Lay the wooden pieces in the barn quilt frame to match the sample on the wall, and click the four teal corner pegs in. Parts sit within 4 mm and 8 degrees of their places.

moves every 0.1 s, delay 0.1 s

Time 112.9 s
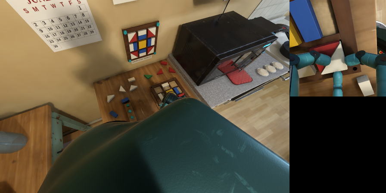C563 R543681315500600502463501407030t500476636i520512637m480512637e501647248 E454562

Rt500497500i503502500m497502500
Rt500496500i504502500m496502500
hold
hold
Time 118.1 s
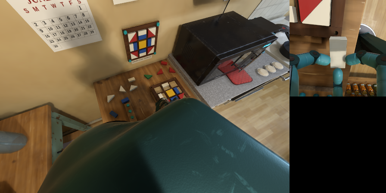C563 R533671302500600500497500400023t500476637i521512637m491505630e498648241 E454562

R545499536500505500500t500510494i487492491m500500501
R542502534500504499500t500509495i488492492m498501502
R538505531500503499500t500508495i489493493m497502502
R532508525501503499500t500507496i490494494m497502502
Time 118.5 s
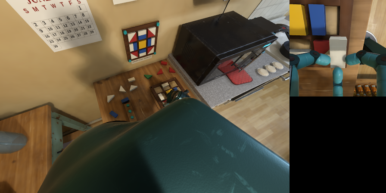C563 R551671316499600499491499400023t500476637i521512637m490506631e511644255 E454562

R523510518i491494495m497502502
R513509510i492495495
Rt500506496i492495495
Ri491494494
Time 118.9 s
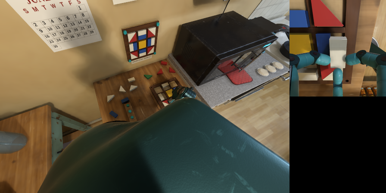C563 R558674321500600500489500401025t500476637i521512637m488507633e515642259 E454562

Rt500507496i491494494
Rt500508496i490494494m501499499
R500502500499500502500t500508495i489493493
R501504499498500505500i489493493m502499499
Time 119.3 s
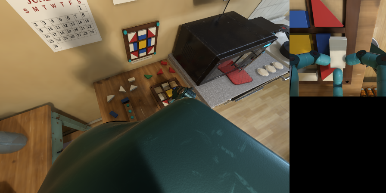C563 R558675321499600500489500401025t500476637i521512637m488507632e515642259 E454562

R501506499498499506500i489493493
R501508500i489493493
R500508500i490493493
R499506501
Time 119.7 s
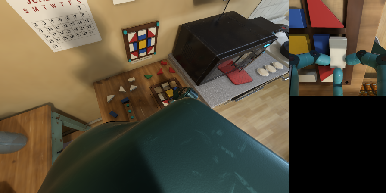C563 R558678321494600498490497401024t500476637i521512637m489506632e516641260 E454562

R498505502t500507496i490493494m499501501
R499505501i490493494
Ri490493494
R502501500i491494494
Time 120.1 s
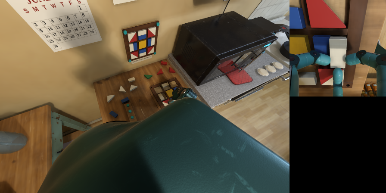C563 R558680321494600498490497401025t500476637i521512637m488507632e516641259 E454562

R502502501501500498500i491494494
R500503500502500496500
R499503499502500495500
hold
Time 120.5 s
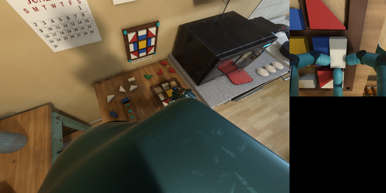C563 R558680322498600500490500401025t500476637i521512637m488507633e514642258 E454562

hold
Ri491493494
hold
Rt500504498i495496497
Rt500501500i499500500
Rt500499500i501500500m499501500
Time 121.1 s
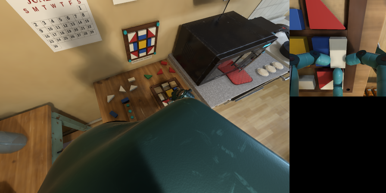C563 R558681321499600500490500401025t500476637i522512637m488507633e514642258 E454562

Rt500498500i502501500m498501500
Rt500497500i503501500m497502500
Rt500496500i503502500m497502500
Rt500493500i504502500m491505502
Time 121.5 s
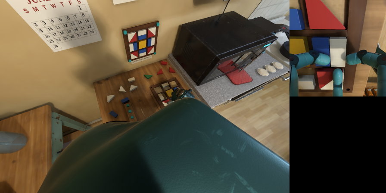C563 R558681321499600500490500401029t500474637i523514638m486508633e514642258 E454562

Ri502501499m490506503
hold
Rm495503502
Rt500501500
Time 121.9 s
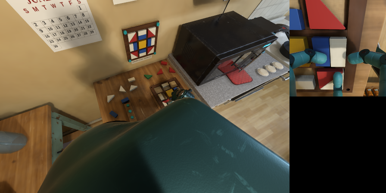C563 R558681321499600500490500401043t500468637i526515637m477513635e514642258 E454562

Rt500502500
hold
Rt500502500
hold
R498497500t500502499i498499499m502499500
R496490500t500504498i495497497m504497498
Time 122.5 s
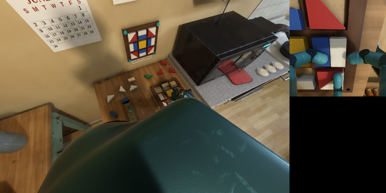C563 R558681321499600500490500401042t500470637i526515637m475514636e514642258 E454562

R487486498500498500500t500501500i499499500m500500501
R474486496500496500500m499501501
R460490494500494500500
R449492492500492500500
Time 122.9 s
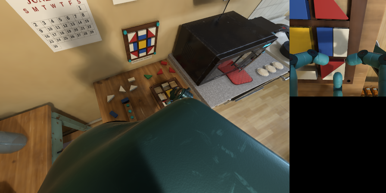C563 R550675320499600500494500400039t500472636i524514636m476514636e509644255 E454562

R441494490500489500500
R437495490500487500500
R436496490500485500500
R434497490499484501500
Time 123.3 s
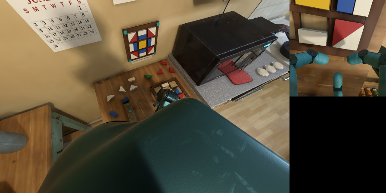C563 R526673317500600501510501401039t500472636i524514636m476514637e499647247 E454562

R434498490499482501500
R434500490500481501500
R434501490500480501500
R434501490500479501500
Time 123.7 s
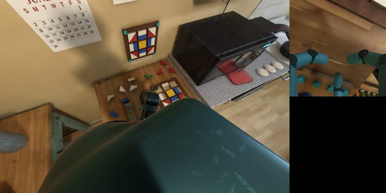C563 R498672312500600500535500406039t500472636i524514636m476514637e493648239 E454562

R434501490500478501500
R434503490500478501500
R434504491500479501500
R434506491500479501500
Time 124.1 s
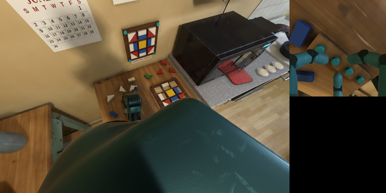C563 R471673308501600500562500422039t500472636i524514636m476514637e492648238 E454562

R436507491499481501500
R441509492500483501500
R453512494500487501500
R467514496500492502500
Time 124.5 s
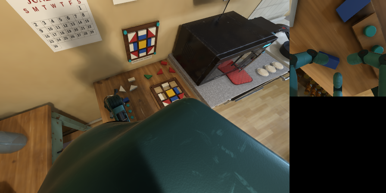C563 R446676304501600500581499441039t500472636i524514636m476514637e488648242 E454562

R481511498500496502500
R492506499500498501500
hold
hold
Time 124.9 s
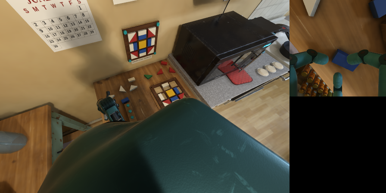C563 R439680303501600500584500446039t500472636i524514636m476514637e487648243 E454562

hold
R500507500
R500513500
R501514500500499500500
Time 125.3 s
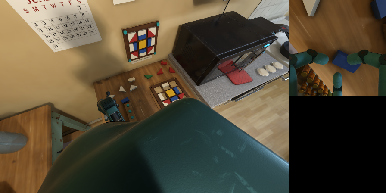C563 R439683303500600500584500445039t500472636i524514636m476514637e488648242 E454562

R501509500
R500505500
hold
R500500500
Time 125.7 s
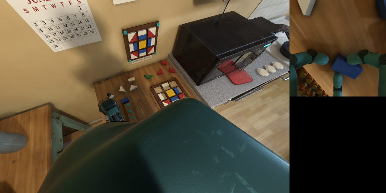C563 R439685303500600500584500446039t500472636i524514636m476514637e488648241 E454562

hold
Rt500503500i498499500m503499500
Rt500505500i496498500m504497500
R500499500t500505500i496497500
Rt500504500i496497500m504498500
Rt500503500i499500500m501500500
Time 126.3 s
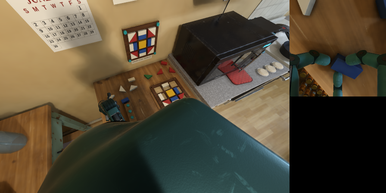C563 R439685303500600500584500446032t500477636i521512637m479512637e488648241 E454562

Rt500500499i495497497m505497497
Rt500504496i490494493m511494493
Rt500508493i484491488m517490488
Rt500509494i482490487m518490487
Rt500505497
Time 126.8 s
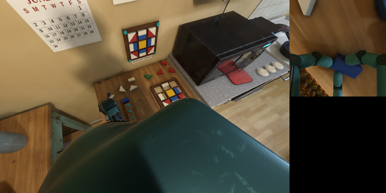C563 R439685303500600500584500446027t500484631i521512637m479512637e488648241 E454562

Rt500501500
Rt500498502i484491489m516491489
Ri485492490m515491490
Rt500497502i487492491m514492491
Ri488493492m513493492
Rt500497501m512493492
Rt500498501i489494493
R500499500
R500492500t500501500i487493492m513493492
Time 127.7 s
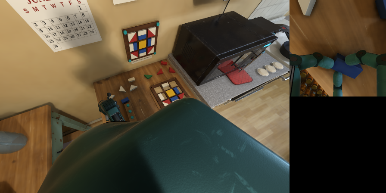C563 R439685303500600500584500446028t500482633i521512637m479512637e488648241 E454562

R501483500t500502499i486492491m514492491
R510476504500502500500
R521475508500505500500
R537479515499508500500i487492491
